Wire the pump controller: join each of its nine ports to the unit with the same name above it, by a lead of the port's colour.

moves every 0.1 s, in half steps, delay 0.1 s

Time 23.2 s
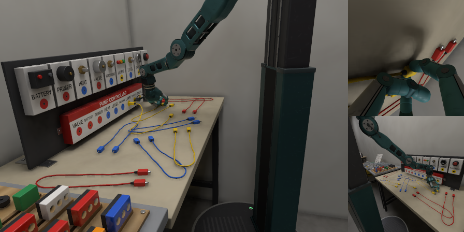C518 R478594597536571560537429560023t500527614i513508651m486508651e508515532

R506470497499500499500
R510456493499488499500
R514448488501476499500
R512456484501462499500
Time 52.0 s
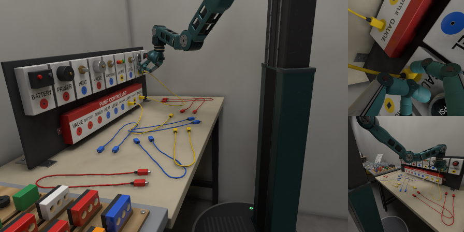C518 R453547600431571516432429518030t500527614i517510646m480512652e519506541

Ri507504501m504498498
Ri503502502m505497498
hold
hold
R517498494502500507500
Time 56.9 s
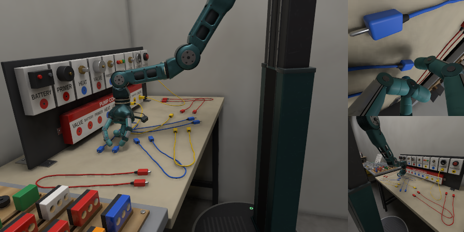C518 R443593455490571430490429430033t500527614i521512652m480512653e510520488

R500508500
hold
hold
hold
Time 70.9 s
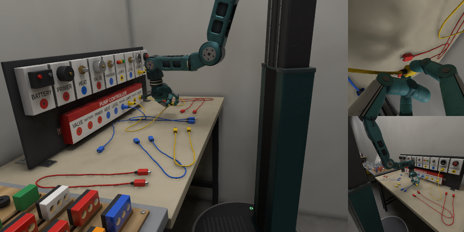C518 R493580548543571556543429556023t500527614i514508650m486508650e536516499

hold
hold
hold
R493494499500492500500
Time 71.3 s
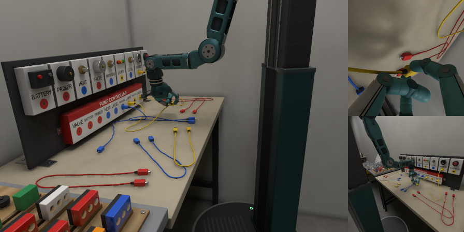C518 R493580548543571556543429556023t500527614i514508650m486508650e536516500

R483488501500482500500
R469480501500468500500
R456472500500454500500
R450464500500444500500
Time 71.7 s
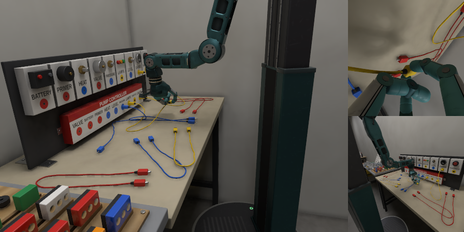C518 R488577548532571563532429563023t500527614i514508650m486508650e536517499

R448462500500440500500
R450462500500440500500
R455462501500440500500
R456462503500438500500
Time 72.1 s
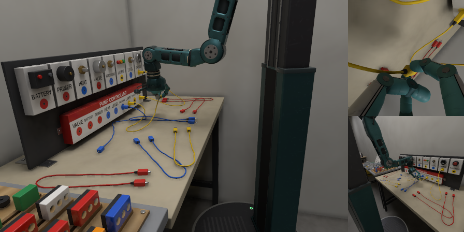C518 R476569549502571571503429571023t500527614i514508650m486508650e538517497

R459462503500438500500
R463462501500438500500
R469460501500438500500
R476460499500440500500
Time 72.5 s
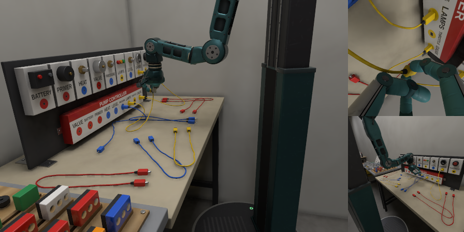C518 R467561549471571564471430565023t500527614i514508650m486508650e539517498

R480462498501440501500
R486462498501438501500
R487462499501438499500
R476462502501438499500
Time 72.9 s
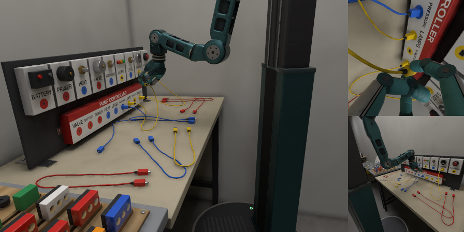C518 R463553548445571545446429546023t500527614i514508650m486508650e540517500

R462464505500442500500
R447474513500458500500
R440484517500476500500
R449494513500488500500
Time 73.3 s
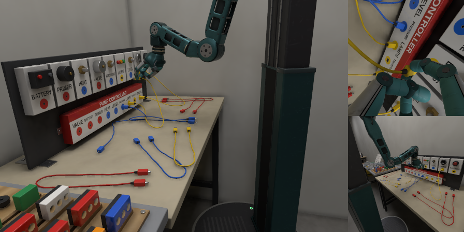C518 R453546549433571523433429523023t500527614i514508650m486508650e531514507

R466498507
R485498505
R496498502
hold
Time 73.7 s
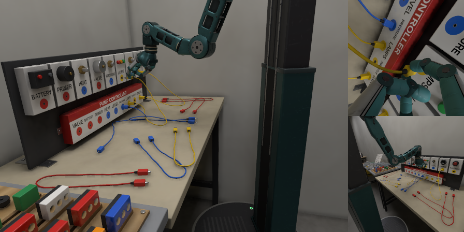C518 R447546551432571520432429521023t500527614i514508650m486508650e527512509

hold
R496502502
R492502503501500499500
R489502503
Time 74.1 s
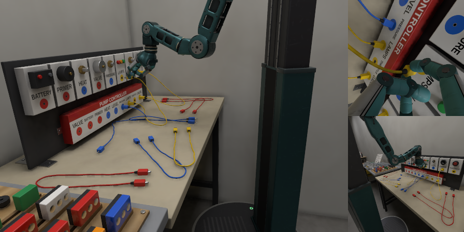C518 R447546551432571521432429521023t500527614i514508650m486508650e527512509

R486500503
R485500505
R485500505
R487498505
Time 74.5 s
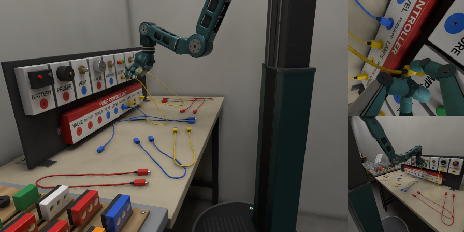C518 R444546552433571521432430521023t500527614i514508650m486508650e524511510

R492500503
R496500502
hold
hold
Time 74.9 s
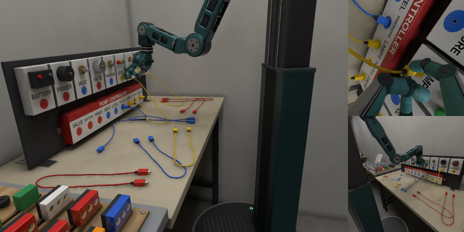C518 R442546552433571521432430521023t500527614i514508650m486508650e523510511

hold
R485500505
R473500508
R466500510
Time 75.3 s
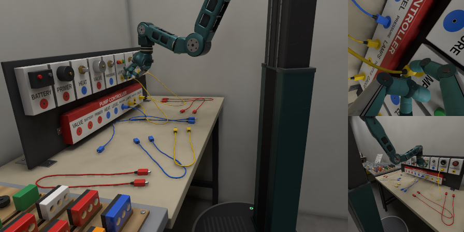C518 R441546553433571521432430521023t500527614i514508650m487508650e521509511

R465500511
R471500508
R473498508
hold
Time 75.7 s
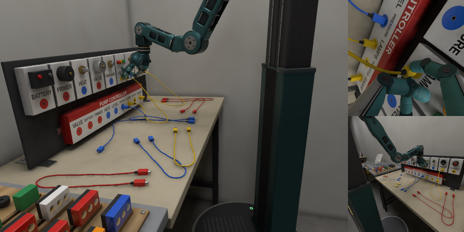C518 R439546553434572521431430521022t500527614i513508649m486508649e519508512

R475498506
hold
R482498505
R492498503
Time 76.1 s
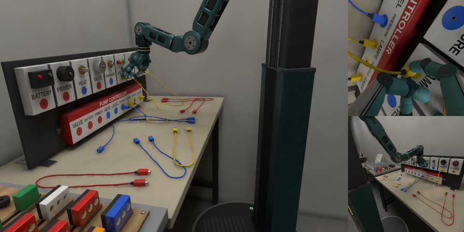C518 R439546553433572521432430521022t500527614i513508649m486508649e520509512

R499498501
R506498497
R506498497
hold
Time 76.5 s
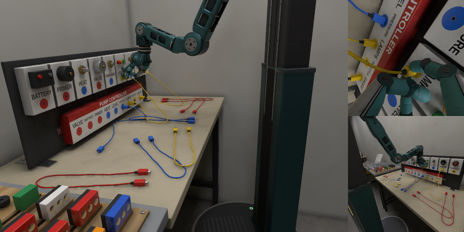C518 R440546553433571521432429521023t500527614i514508649m486508650e522510511

hold
Ri510506499m490506499
Ri509505498m491505498
Ri509505498m491505498
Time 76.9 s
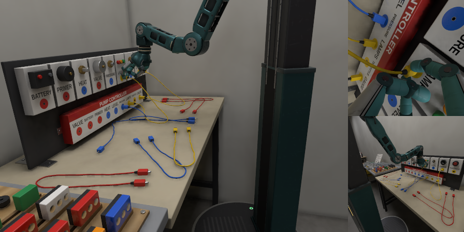C518 R440546553433571521432430521030t500527614i518511648m481511648e522510511

Ri507504501m493504501
Ri501501503m499501503
Ri498499504m502499504
Rm504498503
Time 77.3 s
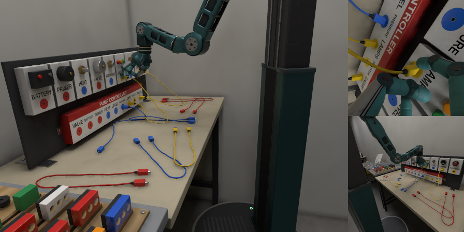C518 R440546553433571521432430521038t500527614i523513651m476514651e522510511

hold
Ri498499501
hold
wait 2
R514498497
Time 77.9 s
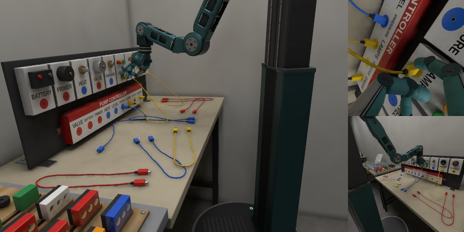C518 R440546553433571521432430521033t500527614i520512652m479512652e522510511

R532494489500502500500
R556496478500512500500
R574502468500524500500
R579518459500540500500
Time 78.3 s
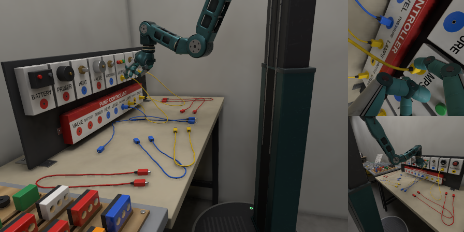C518 R449545550434571525433430525033t500527614i520512652m479512652e531514506

R576532457500554500500
R569540458500560500500
R564544461500562500500
R563544463500562500500
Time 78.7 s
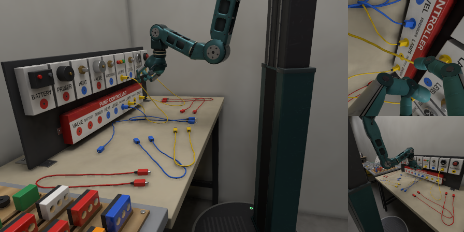C518 R465552542449571548448429548033t500527614i520512652m479512652e545518495

R561544464500562500500
R558542464500562500500
R557540466499562501500
R551536469499562501500
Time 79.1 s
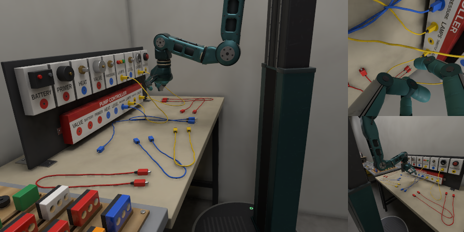C518 R479561534475571566475429566033t500527614i520512652m479512652e552519492

R549534472500562500500
R544530473500562500500
R542528476500562500500
R538524478499562501500
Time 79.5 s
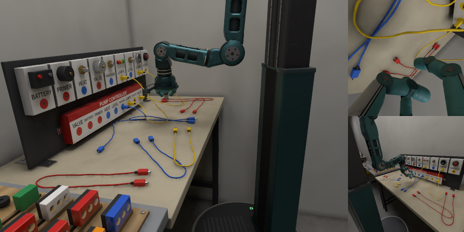C518 R490568528507570571506429570033t500527614i520512652m479512652e552519491

R533520479499562501500
R532516481499562499500
R528514482499562499500
R525512485500562500500
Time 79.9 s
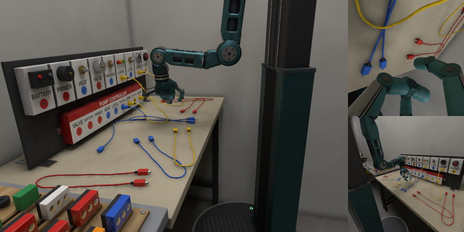C518 R498572524538570560537429560033t500527614i520512652m479512652e548519492

R522508488501562501500
R520504491500562500500
R518502492499562501500
R518500492499562501500
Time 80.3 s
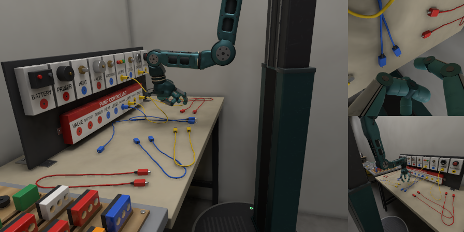C518 R503574521560570537560429537033t500527614i520512652m479512652e543518493

R518500492500562500500
R520502494500562500500
R520506494500560500500
R520514494500552500500
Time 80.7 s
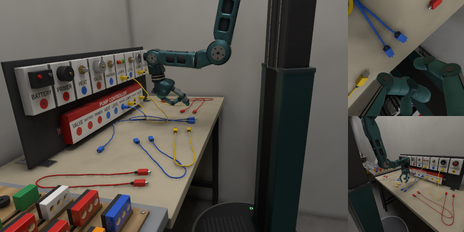C518 R508574518570571506571429507033t500527614i520512652m479512652e542518495

R515522495501542499500
R511526497501526499500
R504526498500510500500
R501516499
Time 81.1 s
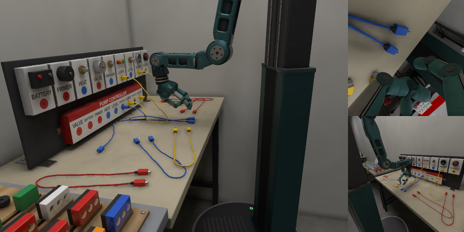C518 R511579517570570488569429488033t500527614i520512652m479512652e543518496

R500506500501500501500
hold
hold
R500508500
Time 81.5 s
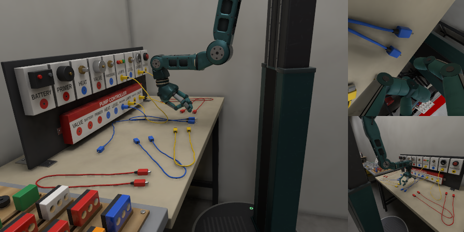C518 R511581517570571488570429488033t500527614i520512652m479512652e543518496

R499518501
R499534501
R500544500
R500546500
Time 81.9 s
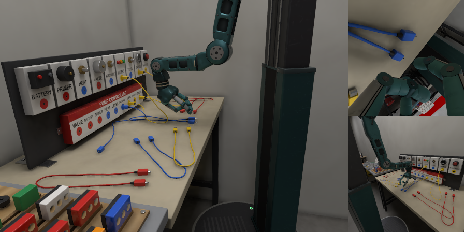C518 R511586517570571488569429488033t500527614i520512652m479512652e542518497

R500540500
R500530500
R500518500
R500508500
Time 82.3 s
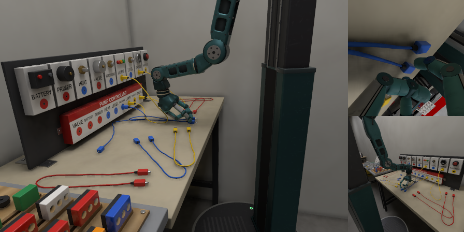C518 R511593517570570488569429488033t500527614i520512652m479512652e540517498

hold
hold
hold
Ri491495500m509495500
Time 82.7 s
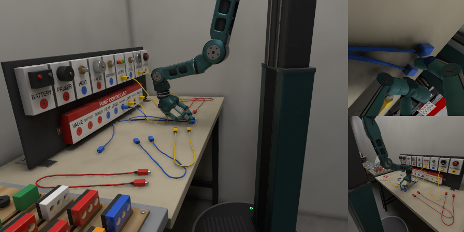C518 R511594517570571488570429488033t500527614i520512652m479512652e540517498

Ri482490492m517490493
Ri481489491m518490492
Ri480489488m520489488
Ri481489487
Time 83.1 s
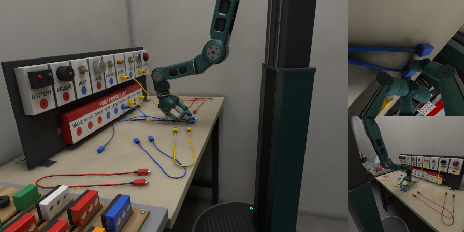C518 R511594517570571488570429488023t500527614i513507651m485509652e540517498

Ri481489487
hold
Ri483490489m520488487
hold
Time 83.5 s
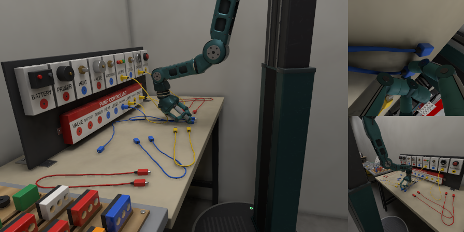C518 R511594517570571488570429488023t500527614i512507650m484509652e540517498

hold
R500484500
R500466500500496500500
R494446497500482500500
R487434493499464499500
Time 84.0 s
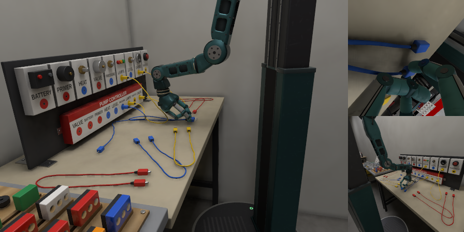C518 R511589517570571490570429489023t500527614i512507650m484509652e542518496

R483442489499450499500
R483460486499442499500
R483470486500438500500
R483474486500436500500
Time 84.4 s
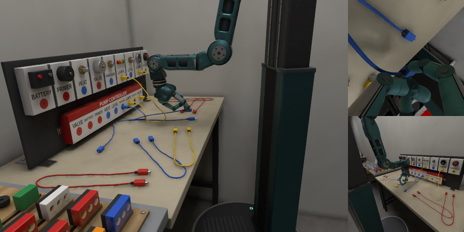C518 R507578515569571516569429517023t500527614i512507650m484509652e544518493

R484476488499436499500
R484476488499438499500
R481478491500438500500
R480482492500438500500
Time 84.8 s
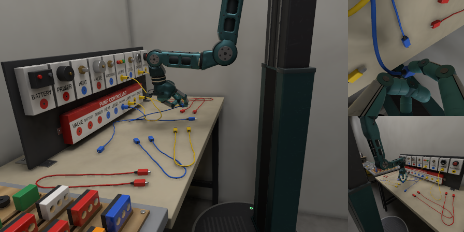C518 R503573514554571546554430546023t500527614i512507650m484509652e548519491

R479486494500436500500
R476488496500436500500
R472492498501438499500
R469494501501438499500
